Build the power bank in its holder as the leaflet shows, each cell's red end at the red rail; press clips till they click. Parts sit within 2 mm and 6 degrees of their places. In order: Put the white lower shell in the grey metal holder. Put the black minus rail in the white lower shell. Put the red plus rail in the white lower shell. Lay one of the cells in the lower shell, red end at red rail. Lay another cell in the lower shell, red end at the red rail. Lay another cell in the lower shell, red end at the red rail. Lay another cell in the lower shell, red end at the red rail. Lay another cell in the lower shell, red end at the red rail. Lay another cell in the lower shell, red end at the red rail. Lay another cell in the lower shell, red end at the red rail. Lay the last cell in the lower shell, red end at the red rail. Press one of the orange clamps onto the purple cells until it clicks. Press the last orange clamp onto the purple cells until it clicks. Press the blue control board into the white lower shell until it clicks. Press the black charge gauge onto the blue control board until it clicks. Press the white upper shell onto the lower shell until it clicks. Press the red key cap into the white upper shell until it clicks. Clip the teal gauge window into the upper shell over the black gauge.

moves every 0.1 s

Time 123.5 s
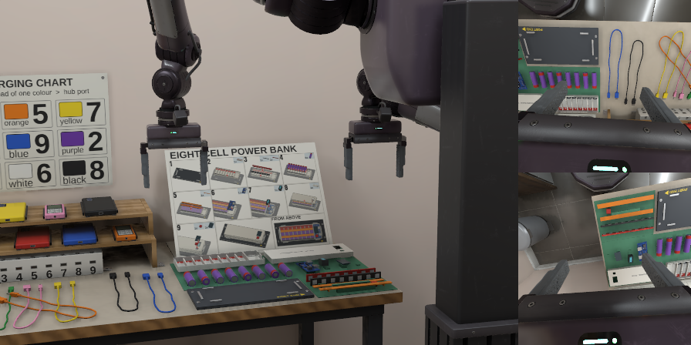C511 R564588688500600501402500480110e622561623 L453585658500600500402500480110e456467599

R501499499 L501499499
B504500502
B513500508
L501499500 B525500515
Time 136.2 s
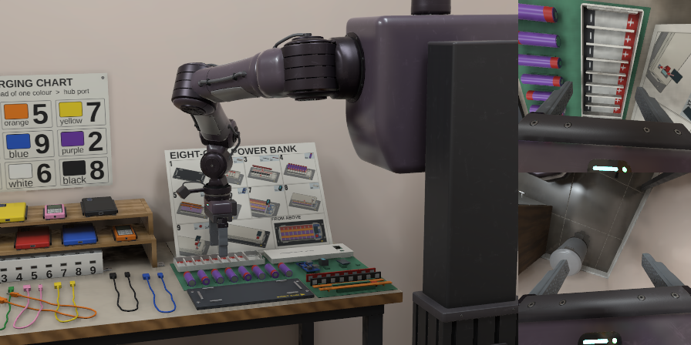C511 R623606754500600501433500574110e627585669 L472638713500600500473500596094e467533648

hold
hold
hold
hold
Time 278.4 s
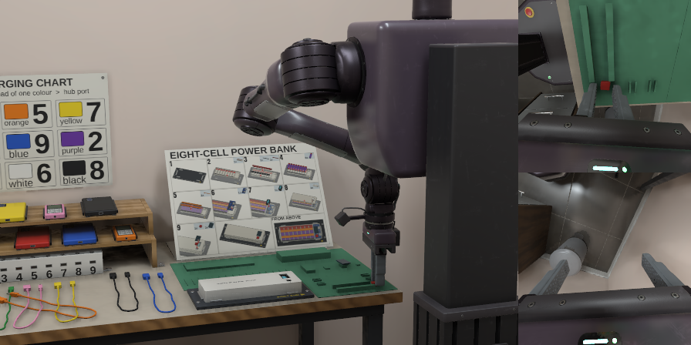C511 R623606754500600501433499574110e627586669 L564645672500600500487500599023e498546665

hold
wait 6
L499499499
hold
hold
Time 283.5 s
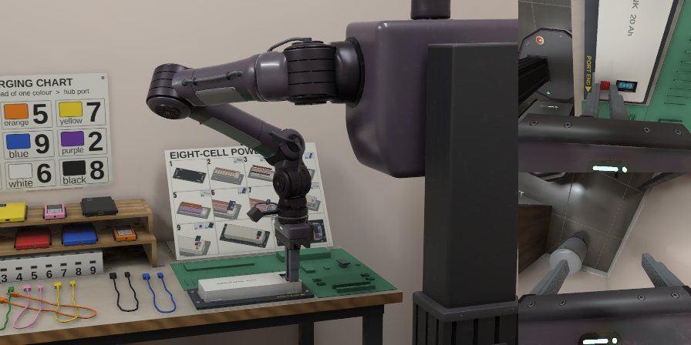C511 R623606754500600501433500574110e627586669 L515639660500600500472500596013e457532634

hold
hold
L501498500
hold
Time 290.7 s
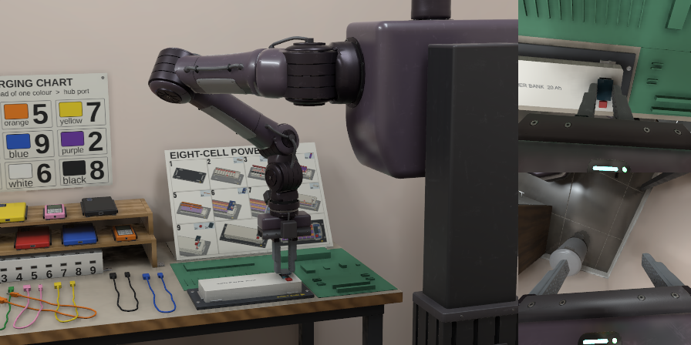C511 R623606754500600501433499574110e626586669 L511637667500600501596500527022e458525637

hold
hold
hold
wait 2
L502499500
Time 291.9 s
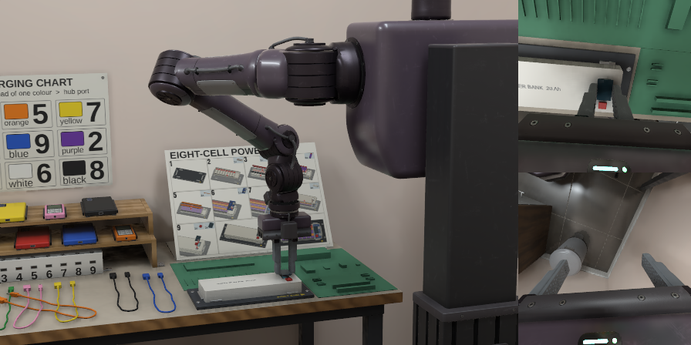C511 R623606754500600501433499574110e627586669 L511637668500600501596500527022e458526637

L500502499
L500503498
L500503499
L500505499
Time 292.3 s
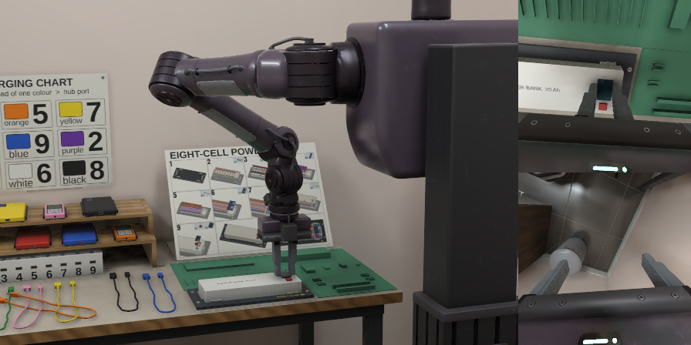C511 R623606754500600501433499574110e627586669 L511638668500600501596500527022e458527637

L501507499
L501507499
L501507499
hold
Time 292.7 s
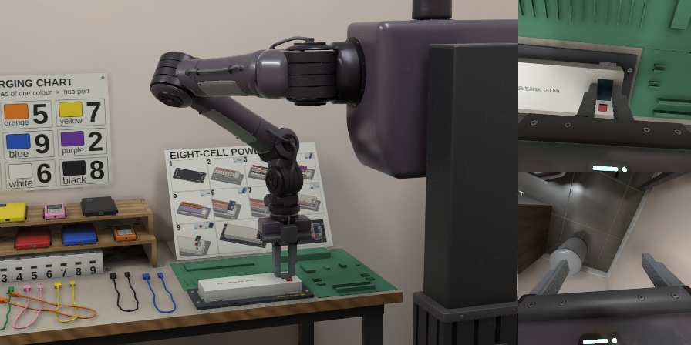C511 R623606754500600501433499574110e626586669 L511639668499600501596500527022e459527637

hold
L500502499
L500498499
L501497499
L501496499
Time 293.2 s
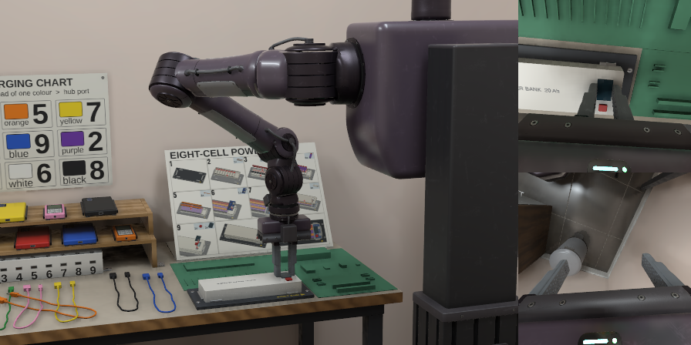C511 R623606754500600501433500574110e627586669 L511639668500600501596500527022e458527637

hold
hold
L501498499
hold
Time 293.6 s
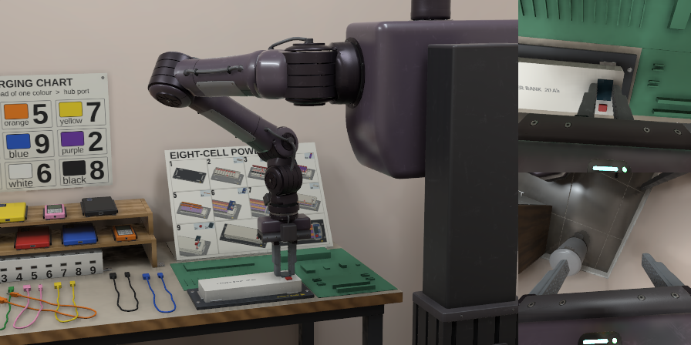C511 R623606754500600501433499574110e627586669 L511638668500600501596500527022e458527636

hold
L501500499
L501501499500500500510
L501501499500500500507
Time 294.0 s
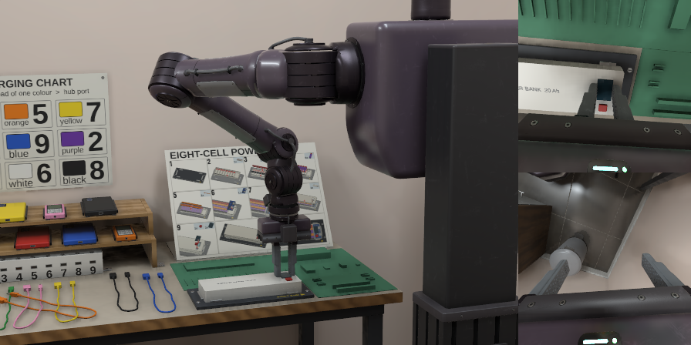C511 R623606754500600501433499574110e626586669 L511639668500600501596500527022e458527636

hold
hold
hold
hold
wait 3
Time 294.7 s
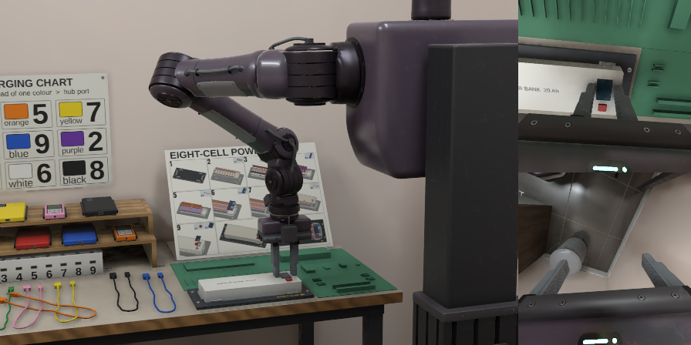C511 R623606754500600501433499574110e627586669 L512639668500600501596500527029e458527637

L500492499
L500483498500500500540
L501471495500500500540
L502462490500500500540e495480492
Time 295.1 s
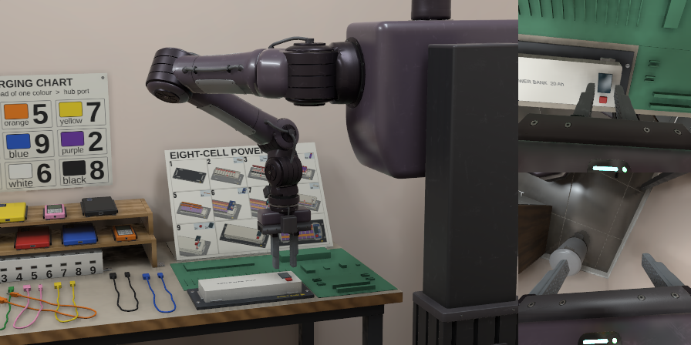C511 R623606754500600501433499574110e627586669 L512631667500600501596499527029e457524634

L504460487500500501540
L504463484499500501540
L503472487499500500540
L502483492500500500540
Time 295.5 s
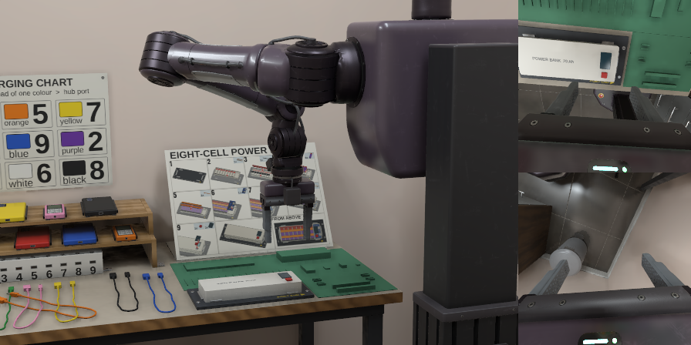C511 R623606754500600501433499574110e626586669 L513616661500600501596500527085e454516629

L501492496
hold
hold
hold
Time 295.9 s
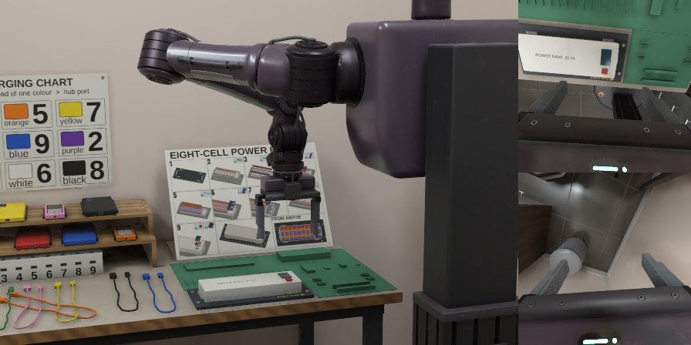C511 R623606754500600501433499574110e627586669 L513614661500600501596500527110e454515628

hold
hold
hold
hold
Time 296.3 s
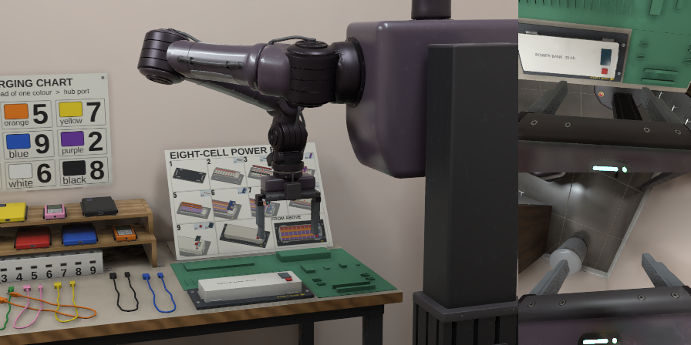C511 R623606754500600501433499574110e627586669 L513614661500600501596500527110e454515629

hold
hold
hold
hold
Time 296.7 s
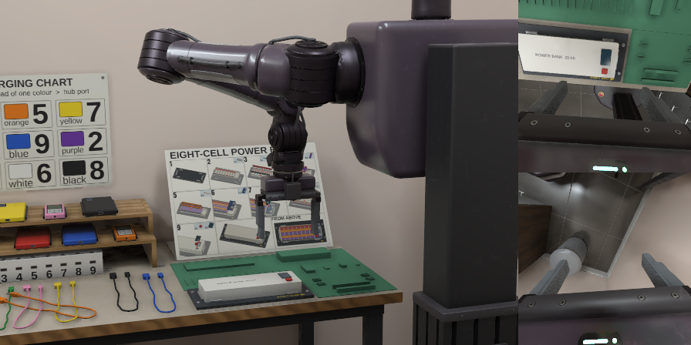C511 R623606754500600501433499574110e627586669 L513614661500600501596500527110e454515629

done
